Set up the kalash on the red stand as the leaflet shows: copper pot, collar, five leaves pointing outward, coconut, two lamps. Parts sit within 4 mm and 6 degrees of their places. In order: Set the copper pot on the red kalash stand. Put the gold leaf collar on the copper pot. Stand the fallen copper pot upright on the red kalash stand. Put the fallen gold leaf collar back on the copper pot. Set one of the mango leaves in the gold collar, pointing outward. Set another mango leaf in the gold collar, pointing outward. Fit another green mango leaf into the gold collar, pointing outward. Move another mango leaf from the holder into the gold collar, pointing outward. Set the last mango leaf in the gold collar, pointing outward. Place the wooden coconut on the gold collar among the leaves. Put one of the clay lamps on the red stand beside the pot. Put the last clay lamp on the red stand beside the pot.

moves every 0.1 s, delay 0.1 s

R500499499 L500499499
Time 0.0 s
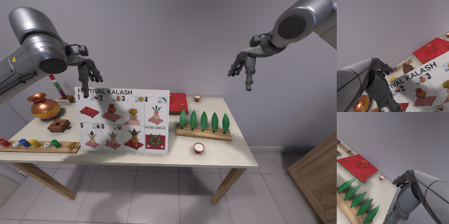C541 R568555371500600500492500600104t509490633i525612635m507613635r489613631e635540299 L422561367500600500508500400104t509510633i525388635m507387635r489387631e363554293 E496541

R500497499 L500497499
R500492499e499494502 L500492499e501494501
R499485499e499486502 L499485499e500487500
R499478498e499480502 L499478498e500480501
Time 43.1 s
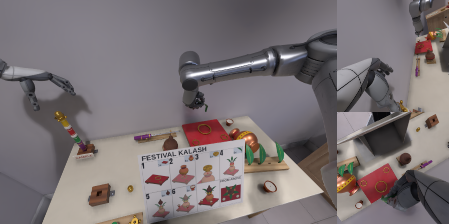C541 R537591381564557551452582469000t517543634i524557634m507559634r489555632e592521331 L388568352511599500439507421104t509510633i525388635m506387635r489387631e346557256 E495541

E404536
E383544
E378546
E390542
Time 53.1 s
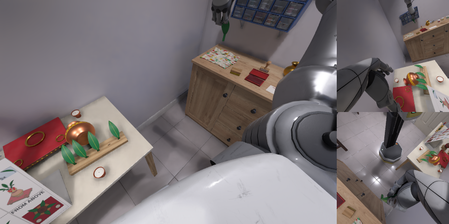C552 R572546411541580543450559437000t517543634i525556634m506559634r489555632e605508336 L346546298513599499455505411104t509510633i525388635m506387635r489387631e346545207 E474551

E660457
E652459
E635463
E611470
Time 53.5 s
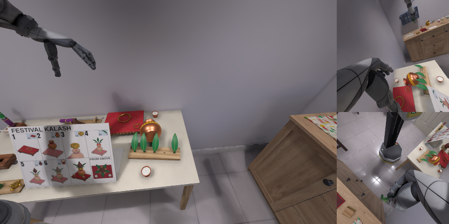C541 R667549322559580508422559482000t517543634i525556634m506559634r489555632e645511243 L421549376510599491409505459104t509510633i525388635m506387635r489387631e363548306 E513541

E581478
E548487
hold
hold
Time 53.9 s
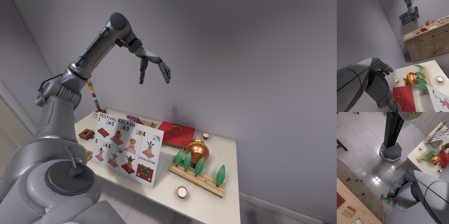C535 R690551246557580484421559515000t517543634i525556634m506559634r489555632e638513182 L485551394505599488400505498104t509510633i525388635m506387635r489387631e404550352 E537534

hold
hold
hold
hold
R496505509501501501500
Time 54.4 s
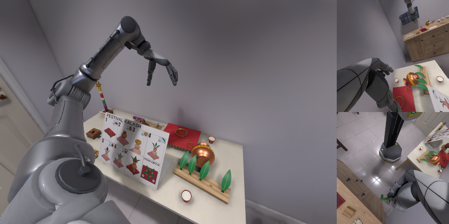C534 R690551241557580482421559517000t517543634i525556634m506559634r489555632e637513178 L489551394505599488400505501104t509510633i525388635m506387635r489387631e408550355 E538534

R492512520503501503500
R488520532504502505500
R484525540505503506500
R483527544506503506500
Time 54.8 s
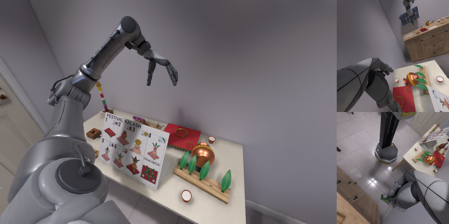C534 R686558252552584484419554521000t517543634i525556634m506559634r489555632e638514183 L489551394505599488400505501104t509510633i525388635m506387635r489387631e408550355 E538534

R483527545506503506500
R482528545506503506500e506508530
R482528546507503507500e505509531
R482527546508503506500e505512531
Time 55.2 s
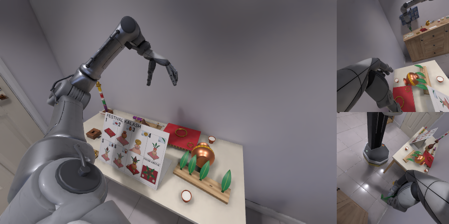C534 R678571272543589488415545529000t517543634i525556634m506559634r489555632e641518194 L489551394505599488400505501104t509510633i525388635m506387635r489387631e408550355 E538534

R483527546508503506500e504514531
R482526546507503506500
R482525547507503506500
R482525548508503506500
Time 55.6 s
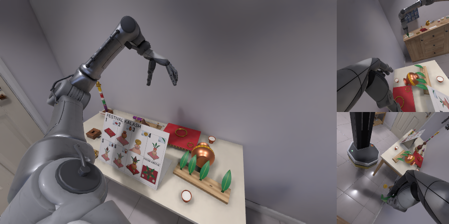C534 R670583292534594495413533537000t517543634i525556634m506559634r489555632e643523207 L489551394505599488400505501104t509510633i525388635m506387635r489387631e408550355 E538534

R482524548508503505500
R482523548508503505500e496516535
R482522548508503505500
R482520549508503505500
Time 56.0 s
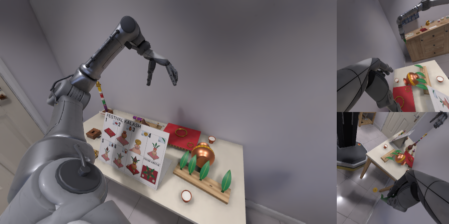C534 R662594314526597503413522544000t517543634i525556634m506559634r489555632e642531222 L489551394505599488400505501104t509510633i525388635m506387635r489387631e407550354 E538534

R482520549508503505500
R482520550509503505500
R482520549509503504500e485520540
R482520547508503504500
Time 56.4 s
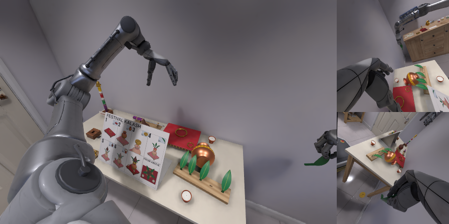C534 R654603336518598512414510550000t517543634i525556634m506559634r489555632e638540238 L489551394505599488400505501104t509510633i525388635m506387635r489387631e407550354 E538534

R483518544508503503500
R487514534506503502500
R491509523505502502500
R496504511
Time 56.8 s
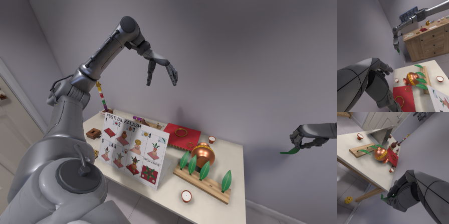C534 R647610354513597519416501554000t517543634i525556634m506559634r489555632e631548252 L489551394505599487400505501104t509510633i525388635m506387635r489387631e407550354 E538534

hold
hold
hold
hold
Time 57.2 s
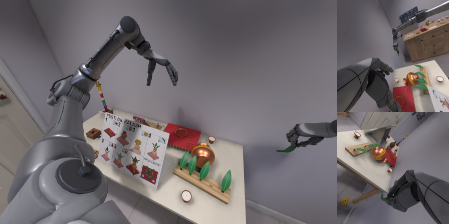C534 R647611356513597521416499554000t517543634i525556634m506559634r489555632e629550255 L489551394505599488400505501104t509510633i525388635m506387635r489387631e407550354 E538534

hold
hold
R500498497
hold
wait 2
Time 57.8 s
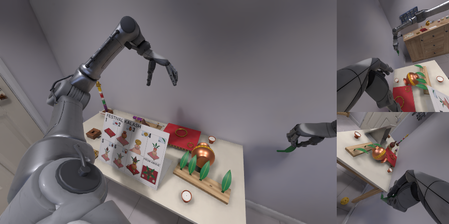C534 R647611356513597521416499554000t517543634i525556634m506559634r489555632e629550255 L489551394505599487400505501104t509510633i525388635m506387635r489387631e407550354 E538534

L501500498
L505504499499501500500
L512510501497501500500e512505507
L521518503495502500500e516506509
L530527503494503500500e521508511
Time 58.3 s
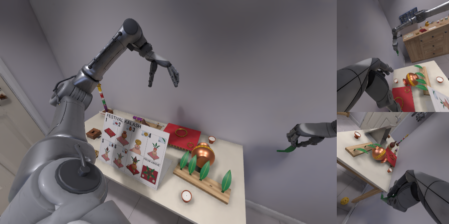C534 R647611356513597521416499554000t517543634i525556634m506559634r489555632e629550255 L492554394505599485400505502104t509510633i525388635m506387635r489387631e410551355 E538534

L539535501493504500500e528513513
L546542499492504500500e534512515
L552548496491505502500e538511514
L556553492492505503500e547511516
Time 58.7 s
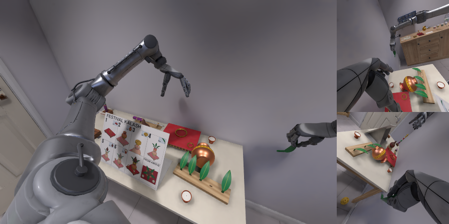C534 R647611356513597521416499554000t517543634i525556634m506559634r489555632e629550255 L508569395503596473400505507104t509510633i525388635m506387635r489387631e420555360 E538534

L559555488493505504500e548507513
L557557485495505506500e551504511
L554558482498506508500e554504508
L549556480501506508500e555501506
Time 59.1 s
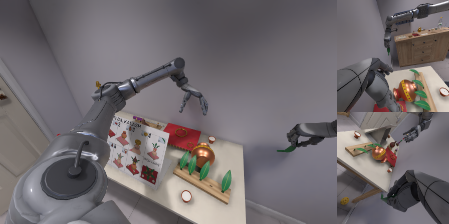C534 R647611356513597521416499554000t517543634i525556634m506559634r489555632e629549255 L532593390493592462401499515104t509510633i525388635m506387635r489387631e440557366 E538534

L543553481503505509500e552497502
L535549484505505509500e552495500
L527542488507504508500e546493498
L521536492508504508500e543492496
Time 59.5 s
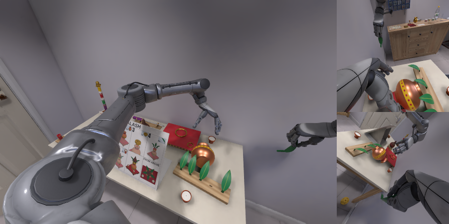C534 R646611356513597521416499554000t517543634i525556634m506559634r489555632e629549254 L550616384477590464404485524104t509510633i525388635m506387635r489387631e462557368 E538534

L515529496508504507500e537493494
L510521499508503506500e530493494
L507514501507503504500e524494494
L504510501506502503500e519500496
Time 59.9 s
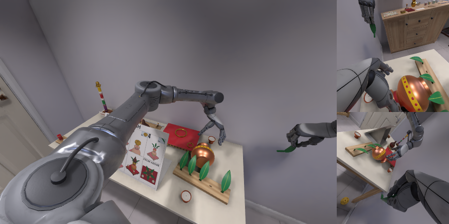C534 R646612356513597521416499554000t517543634i525556634m506559634r489555632e629550254 L556630382464590475408471527104t509510633i525388635m506387635r489387631e476553366 E538534

L502504500e510499497
hold
hold
hold
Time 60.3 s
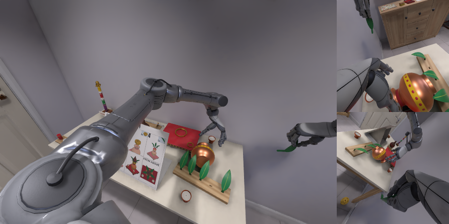C534 R646611356513597521416499554000t517543634i525556634m506559634r489555632e629549254 L558632383462590481409467527104t509510633i525388635m506387635r489387631e480551365 E538534

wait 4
L499498498
hold
hold
L500508508497505502500
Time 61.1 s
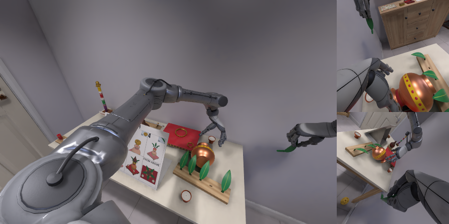C534 R646611356513597521416499554000t517543634i525556634m506559634r489555632e629549255 L558632383462590481409467527104t509510633i525388635m506387635r489387631e480551365 E538534

L500517514495508503500
L500524508496506502500
L499523502
L498514499
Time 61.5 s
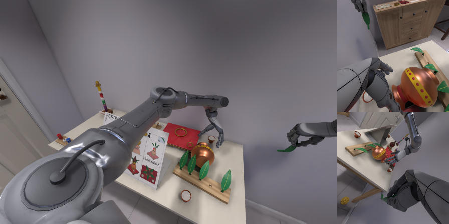C534 R646611356513597521416499554000t517543634i525556634m506559634r489555632e628549254 L557640387458588479413467536104t509510633i525388635m506387635r489387631e489559362 E538534

hold
L499499498500500500500
hold
L499499498
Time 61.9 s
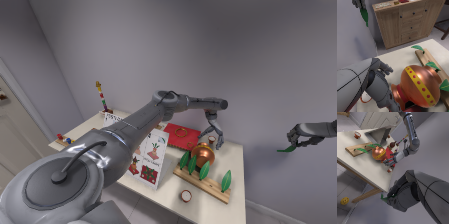C534 R646611356513597521416499554000t517543634i525556634m506559634r489555632e629549254 L558643387457588479413466536104t509510633i525388635m506387635r489387631e491562361 E538534

hold
hold
hold
hold
L495507496t500497501i500503501m500503500r500504500
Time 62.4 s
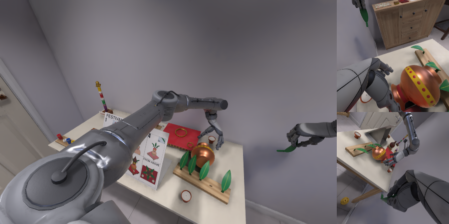C534 R646611356513597521416499554000t517543634i525556634m506559634r489555632e629549254 L557643387457588479413466536104t509510633i525388635m506387635r489387631e491562361 E538534

L490516494t501495501i500505501m500505500r500505500
L488521493m500505500r500505500
L488521493t501496500i500504500m500506500r500505500e497510499
L489519494t501494499i500505499m500507500r500507500
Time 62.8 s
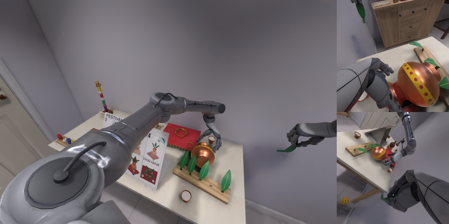C534 R646611356513597521416499554000t517543634i525556634m506559634r489555632e629549254 L555649386457588479413466536097t509505634i525393636m506392635r489392631e488565362 E538534

L491515495t501492500i500508500m500510500r500510500
L494508496t502490500i500509500m500510500r500511500
Lt502490500i500510500m500510500r500505500
Lt501496500i500508500m500505500r500501500
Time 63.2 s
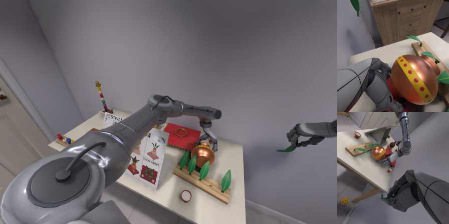C534 R646611356513597521416499554000t517543634i525556634m506559634r489555632e629549254 L551656384457588479413466536079t511497634i525401636m506402635r489402631e485567362 E538534

Lt501496500i500503500m500504500r500499500
Lm500501500r500501500
Lt501484499i500507499m500505499r500502500
Lt502468494i499518498m500510498r500505500
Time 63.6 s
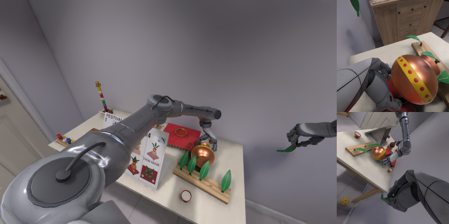C534 R646611356513597521416499554000t517543634i525556634m506559634r489555632e629549254 L551656384457588479413466536065t512490634i525407636m506409635r489403631e485567362 E538534

Lt504455488i499527496m500514498r500507500
Lt503460488r500509500
L502496500502500500500t504458486i499528494m499520496r501508500
L506493502503500500500t504458486r500507500
